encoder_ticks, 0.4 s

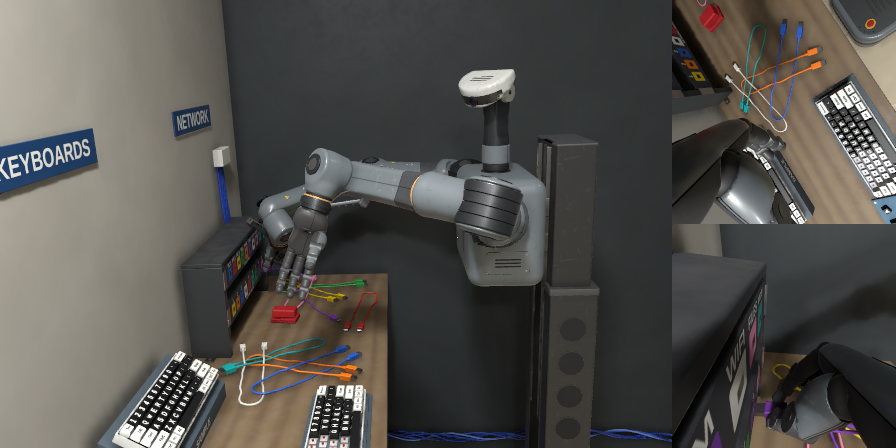R joints 82 46 -83 70 -126 101 -23, 671 -253 112, 46 -17 -87, -31 -95 2, 0, tips 20 37 125, 25 61 125, 6 44 75, -13 40 67. L joints 79 102 -62 134 88 -90 -29, 470 362 291, 14 79 -60, -36 61 71, 96, tips 17 13 122, 29 -106 123, 6 -107 125, -18 -107 121. Torso joints 603. Base. Camera 291 1436 674, 10 -96 -25, -99 -9 -5
2986,2575,1107,2841,609,3192,1784,0,20,37,125,25,61,125,6,44,75,-13,40,67,2951,3210,1345,3571,3048,1024,1715,96,17,13,122,29,-106,123,6,-107,125,-18,-107,121,603,0,0,2048

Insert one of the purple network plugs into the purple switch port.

2985,2569,1107,2826,605,3184,1777,0,25,62,115,22,41,116,6,44,75,-13,41,67,2951,3206,1345,3568,3046,1023,1715,96,17,13,122,29,-106,123,6,-107,125,-18,-107,121,603,0,0,2048
